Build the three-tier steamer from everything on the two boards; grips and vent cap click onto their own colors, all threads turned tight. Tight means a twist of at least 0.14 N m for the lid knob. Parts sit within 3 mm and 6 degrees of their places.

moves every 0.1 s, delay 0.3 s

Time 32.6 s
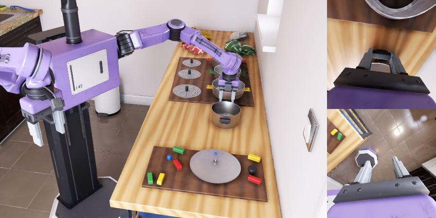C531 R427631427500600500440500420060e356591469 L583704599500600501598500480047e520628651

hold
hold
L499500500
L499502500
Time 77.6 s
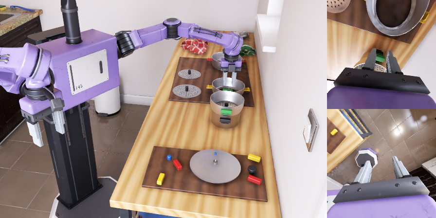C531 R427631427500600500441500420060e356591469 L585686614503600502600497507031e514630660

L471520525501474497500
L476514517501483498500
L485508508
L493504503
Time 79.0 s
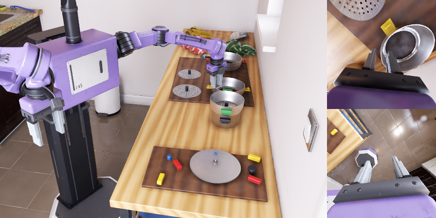C531 R427631427500600500441500420060e356591469 L574698630508600505584491553031e500643674

L501515500
L501511500
hold
L500503501
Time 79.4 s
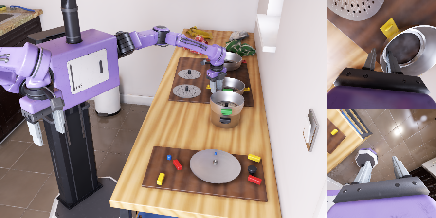C531 R427631427500600500441500420060e356591469 L574707630507600505584491553031e501643673

hold
L499500500500500500469
hold
L500500500
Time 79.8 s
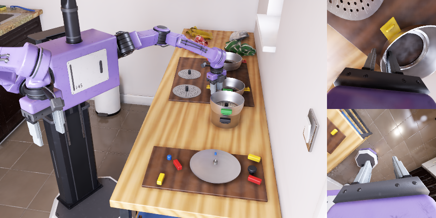C531 R427631427500600500441500420060e356591469 L575709630508600505584491553031e501643673

hold
hold
hold
L501492500
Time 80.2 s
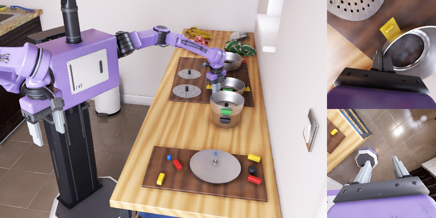C531 R427631427500600500441500420060e356591469 L574709630507600505584492553007e501643673

L501483500500501499500
L500466499500507499500
L499452499500515499500
L499441497501526499500
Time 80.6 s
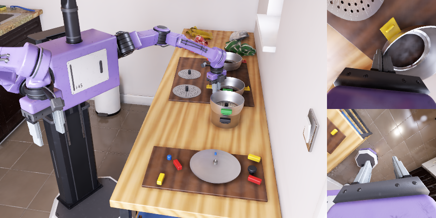C531 R427631427500600500441500420060e356591469 L575708630507600504584492553007e501643673

L499438495501535500500
L500441493501541500500
L500445491501542499500
L499449487500542499500
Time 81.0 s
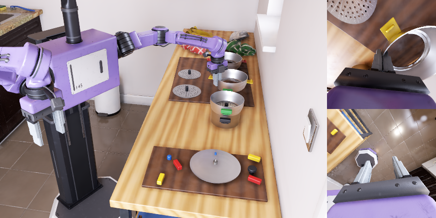C531 R427631427500600500441500420060e356591469 L574690629508600502595492529007e500643674

L497452483500542499500
L495458476500542499500
L494466469500542499500
L493479459500541499500
